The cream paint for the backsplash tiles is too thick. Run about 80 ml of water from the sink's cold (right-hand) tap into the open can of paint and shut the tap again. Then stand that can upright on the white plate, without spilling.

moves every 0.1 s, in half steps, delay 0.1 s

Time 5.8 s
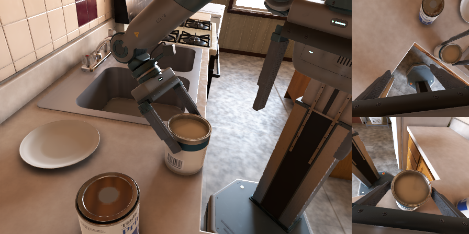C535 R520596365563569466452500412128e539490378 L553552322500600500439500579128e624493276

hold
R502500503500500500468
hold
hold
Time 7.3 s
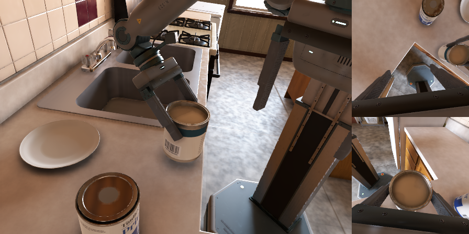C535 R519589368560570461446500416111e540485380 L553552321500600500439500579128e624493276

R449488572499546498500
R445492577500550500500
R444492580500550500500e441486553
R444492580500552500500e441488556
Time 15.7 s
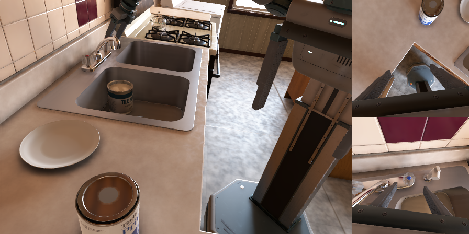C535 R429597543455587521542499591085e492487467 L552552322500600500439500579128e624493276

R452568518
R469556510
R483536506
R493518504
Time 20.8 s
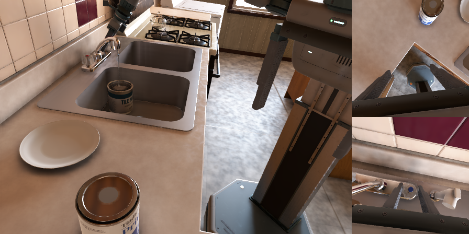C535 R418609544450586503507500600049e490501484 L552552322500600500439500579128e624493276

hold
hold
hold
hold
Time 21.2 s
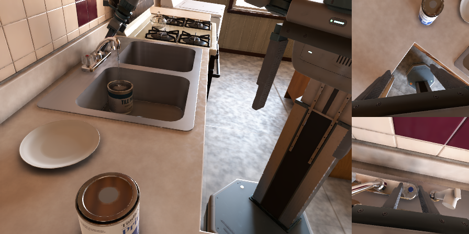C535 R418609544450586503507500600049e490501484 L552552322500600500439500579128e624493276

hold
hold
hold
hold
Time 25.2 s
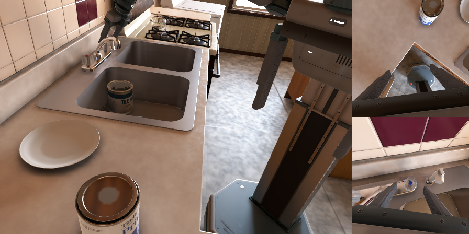C535 R426598542455586523547500588085e491490466 L552552322500600500439500579128e624493276

R633490445502494499500
R640502441502492499514
R633510426500492500500
R623514411500492500515
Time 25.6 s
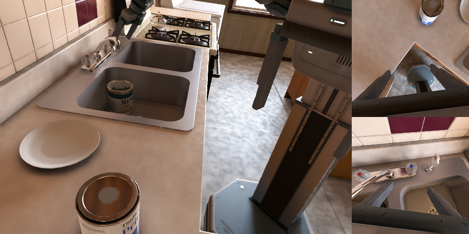C535 R445594533455586523545500590113e494481456 L552552322500600500439500579128e624493276

R600518392501492502500
R578520376501494502500
R558522362502494503500e533524368
R543524355502494503500e543526362
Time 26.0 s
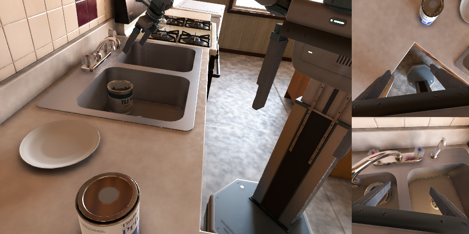C535 R461597518453586521541500591128e496484440 L552552322500600500439500579128e624493276

R530532356500494504500e549546352
R519542361501494506500e560588332
R501560377503494508500e567642328
R484582395504494510500e569672346 L503500501
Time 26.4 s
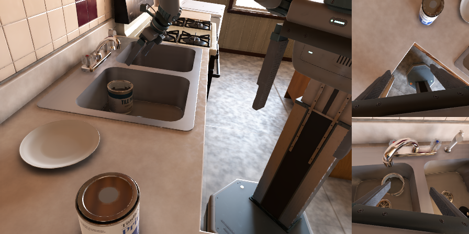C535 R466601496450584521538500592128e503490417 L553552322500600500439500579128e624493276

R468596419504496510500e559670387
R458602444502496511500e549666424 Le497504499
R458590470e535636454
R464568487
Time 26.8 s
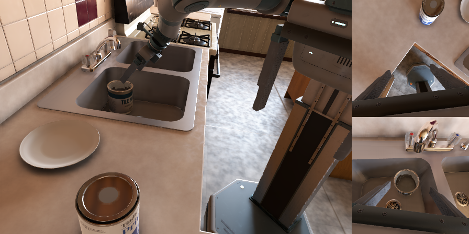C535 R462614481446581522536499593128e512515397 L553552321500600500439500579128e624493276

R477540498
R487518501
R497506502
hold
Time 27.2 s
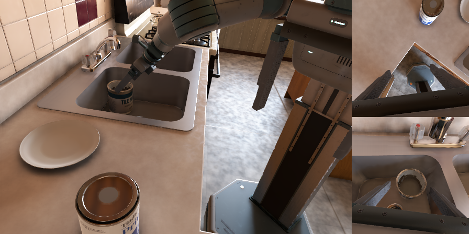C535 R457623480444580521535500594128e514528395 L553552322500600500439500579128e624493276

hold
hold
hold
hold
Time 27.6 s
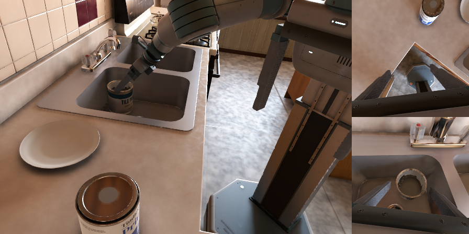C535 R457624480444580521535500594128e514528395 L553552322500600500439500579128e624493276

R503498501
hold
hold
R496506505
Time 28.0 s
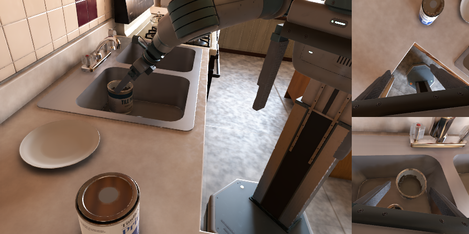C535 R457624480444580521535500594128e514528395 L553552322500600500439500579128e624493276

R488516507
R475534513e492538514
R463550516e496566517
R455562519e495576522
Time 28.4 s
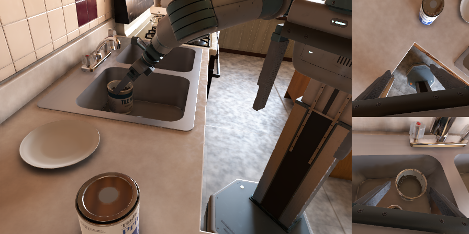C535 R455626480444580521536500593128e513530396 L553552322500600500439500579128e624493276

R452566518
R460554516
R472540513
R485522507
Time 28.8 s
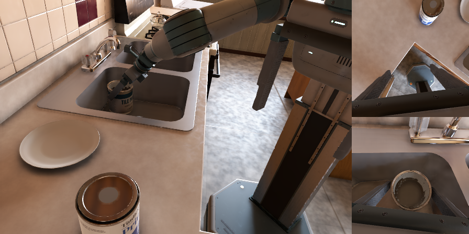C535 R448636483444580521535500593128e512541400 L553552322500600500439500579128e624493276

hold
hold
R501498502500500500468
hold
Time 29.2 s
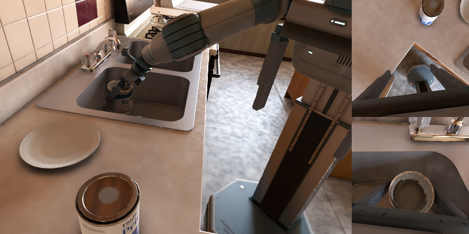C535 R446639484444580521535500594128e511543401 L553552322500600500439500579128e624493276

hold
hold
hold
hold
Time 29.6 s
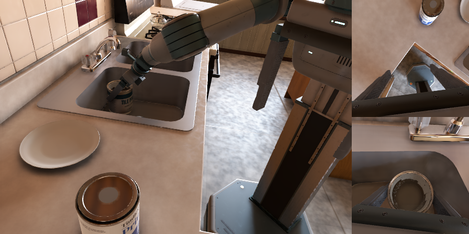C535 R446639484444580521535500594111e511543402 L553552322500600500439500579128e624493276

R501492502
R503484501
R503468498500498500500
R503450493
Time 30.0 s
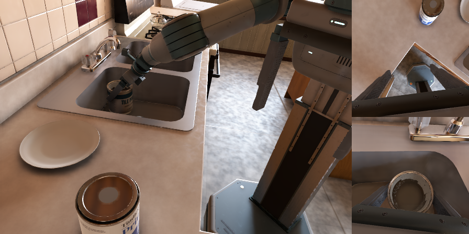C535 R446639484444580521535500594111e511543402 L552552322500600500439500579128e624493276

R508432486501494502500
R514426473501490502500
R523420457501484502500
R525418442501480502500
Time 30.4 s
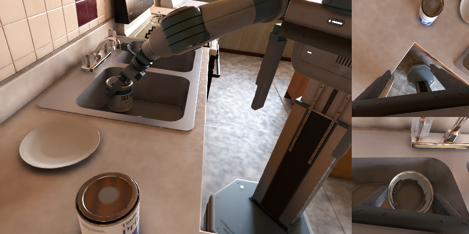C535 R446632483444580520533500594111e512538399 L552552322500600500439500579128e624493276

R525412427500474500500
R524408419500470500500
R519404413500462500500
R509400409498458501500
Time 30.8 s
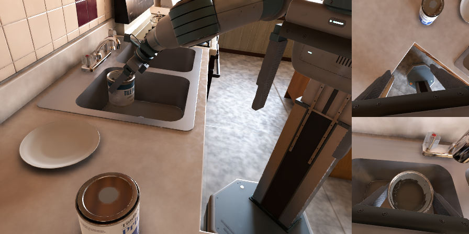C535 R450620473442580513521500598111e516530392 L552552322500600500439500579128e624493276

R498402409499452503500
R488402413499450503500
R482406415501448502500e509440492 Le496506500
R478408417500448500500e507434496
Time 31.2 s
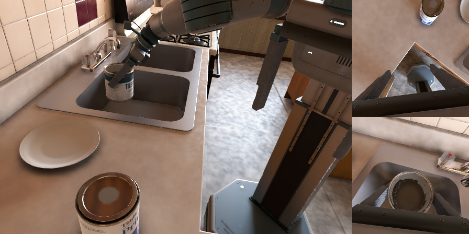C535 R450606459440580498497500600111e521521388 L552552322500600500439500579128e624493276

R476412413500450500500e508436497
R478418408500452500500
R478430401499454503500
R480444392499458503500
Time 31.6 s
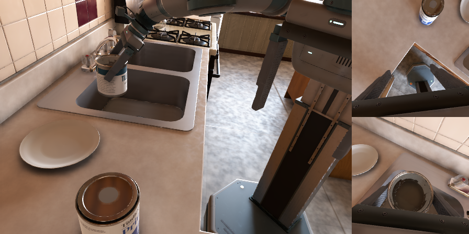C535 R445594445443580482470500595111e522511387 L552552322500600500439500579128e624493276

R481458382499464503500
R482472377500468500500
R482480374500472500500
R482486374500474500500
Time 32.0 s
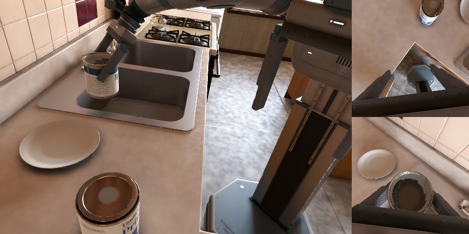C535 R441588428448580471451500587111e526507384 L552552322500600500439500579128e624493276

R484488376498476501500
R484490376498476501500
R485490375498476501500
R485488375500476500500
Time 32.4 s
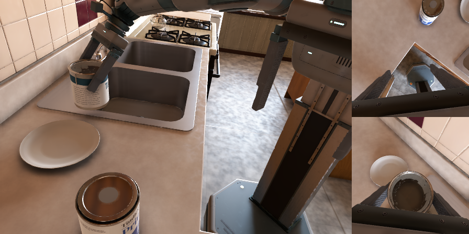C535 R438587408452580464439500580111e531508380 L552552322500600500439500579128e624493276

R485488375500476500500
R484488376500476500500
R485488382498476501500
R487490393499478503500
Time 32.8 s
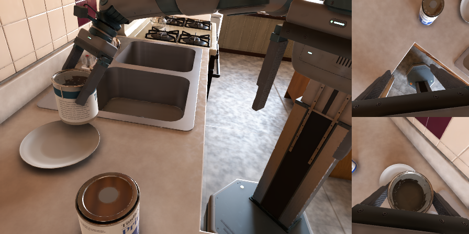C535 R434587388458580458430500571111e535509377 L552552322500600500439500579128e624493276

R489494408499480503500
R492498423498484501500
R494506442500488500500
R497514462500492500500
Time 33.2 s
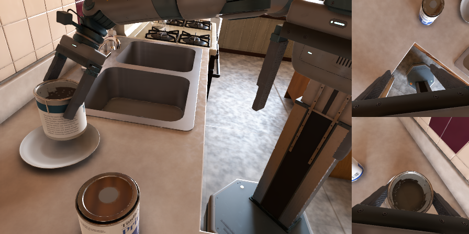C535 R432588372462580453422500562111e535511377 L552552321500600500439500579128e624493276

R500516481
R502514492
R503506501
R504498502
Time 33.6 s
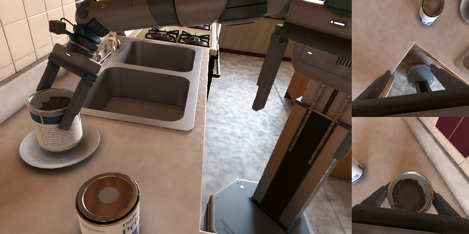C535 R431592366464580452420500560111e534513377 L552552321500600500439500579128e624493276

hold
hold
hold
hold
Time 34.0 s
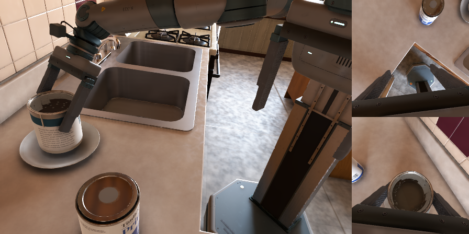C535 R431593366464580452420500560111e534514377 L552552322500600500439500579128e624493276

hold
R505488504
hold
hold
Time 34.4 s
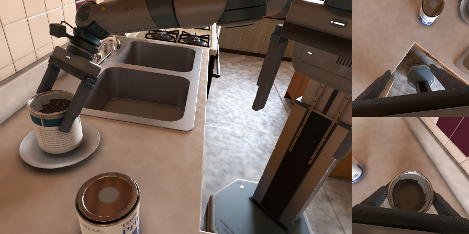C535 R431593366464580452420500560111e534514377 L552552322500600500439500579128e624493276

hold
hold
R502494503
R502498503
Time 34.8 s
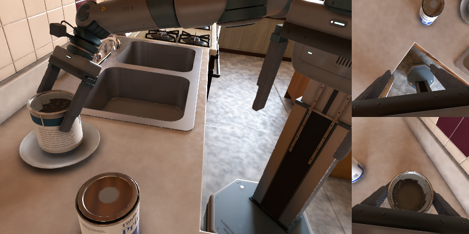C535 R431592366464580452420500560111e534514377 L552552322500600500439500579128e624493276

R500508504
R500514504
R500516504
R502514503
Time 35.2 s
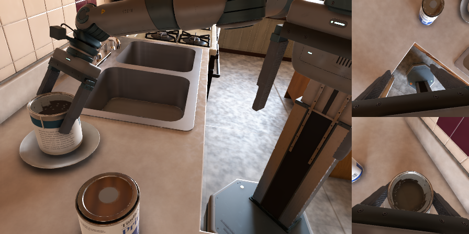C535 R430594366464580452420500560111e534515377 L552552322500600500439500579128e624493276

R503508505
R505504504
hold
hold
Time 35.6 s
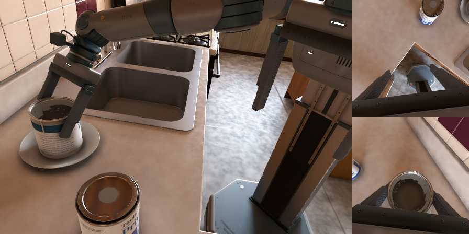C535 R430597366464580452420500560111e533517378 L552552322500600500439500579128e624493276

hold
hold
hold
hold
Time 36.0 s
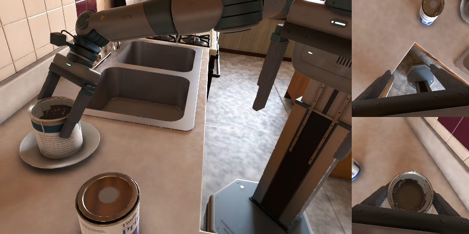C535 R430597366464580452420500560111e533517378 L553552322500600500439500579128e624493276

hold
R505490504500500500500
hold
hold
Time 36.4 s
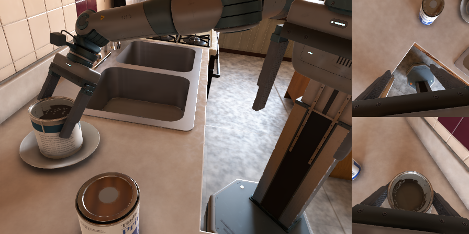C535 R430597366464580452420500560111e533517378 L553552321500600500439500579128e624493276

R502490503
R505490504
hold
hold
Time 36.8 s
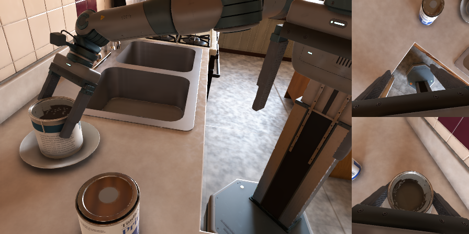C535 R430597367464580452420500560111e533517378 L552552322500600500439500579128e624493276

hold
hold
R503496501500500500517
hold
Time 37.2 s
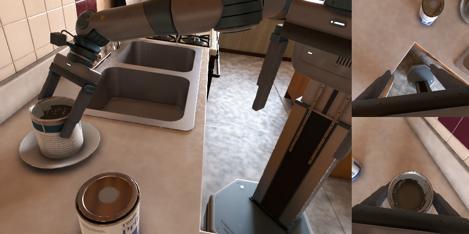C535 R430597367464580452420500560111e533517378 L552552322500600500439500579128e624493276

hold
R502506503
R503504508
R508500514498500501500
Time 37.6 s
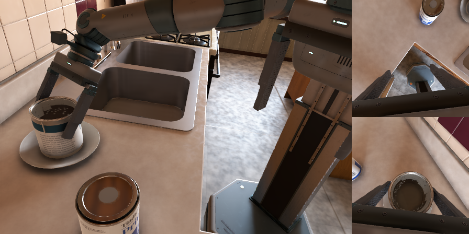C535 R430597366464580452420500560128e533517378 L553552322500600500439500579128e624493276

R521488529
R537474548
R549460566e516464492
R560452580e512444497
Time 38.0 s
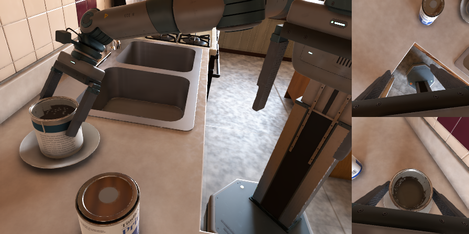C535 R433596370464580452420500560128e534516377 L553552321500600500439500579128e624493276

R563448586e508420505
R561448587e500406514
R554456575e494410520
R543466558e492424521
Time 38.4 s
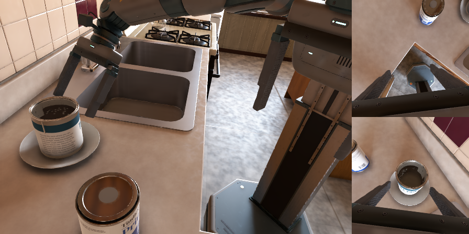C535 R442589382463579452420500560128e536505377 L553552321500600500439500579128e624493276

R531478537e495450515
Re495474510
hold
hold
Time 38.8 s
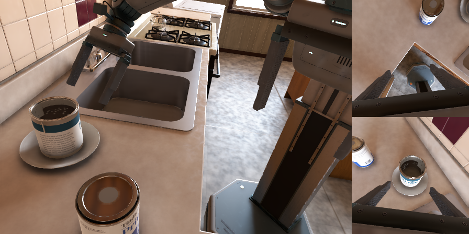C535 R447584389464580452420500560128e536495379 L553552322500600500439500579128e624493276

hold
hold
hold
hold
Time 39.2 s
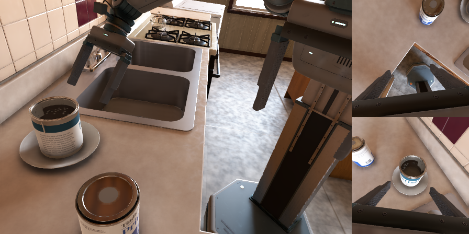C535 R447584389464580452420500560128e536494379 L553552322500600500439500579128e624493276

R499500503
hold
hold
hold
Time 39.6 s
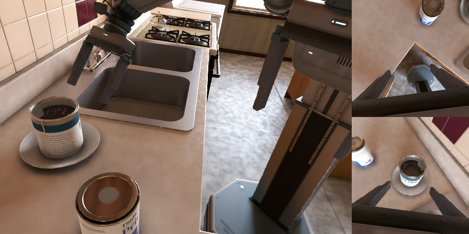C535 R447584389464580452420500560128e536495379 L553552322500600500439500579128e624493276

hold
hold
hold
hold
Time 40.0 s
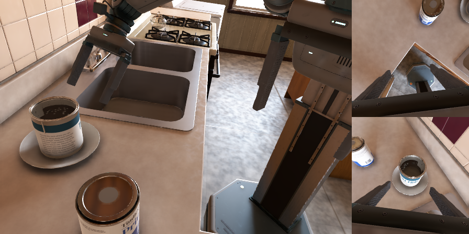C535 R447584389464580452420500560128e536495379 L553552322500600500439500579128e624493276

hold
hold
hold
hold
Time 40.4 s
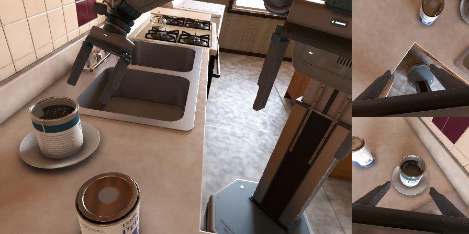C535 R447584389464580452420500560128e536495379 L553552322500600500439500579128e624493276

hold
hold
hold
hold
